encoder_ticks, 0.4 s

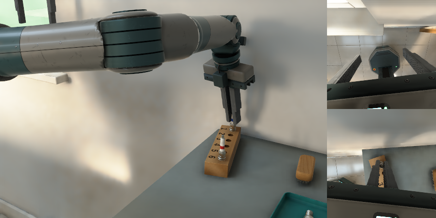R joints 32 100 -38 91 -85 70 -164, 460 -750 923, 24 -8 -97, -34 -94 0, 12. L joints 118 13 -87 93 -62 98 -98, 522 -21 1145, 0 0 -100, 0 -100 0, 128. Torso joints 629. Camera -475 -981 1328, 84 40 -37, 42 -91 -2
2409,3189,1618,3088,1076,2840,183,12,3390,2199,1060,3101,1341,3160,933,128,629

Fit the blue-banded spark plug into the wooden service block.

2409,3190,1619,3088,1078,2843,182,7,3390,2199,1060,3101,1341,3160,933,128,629
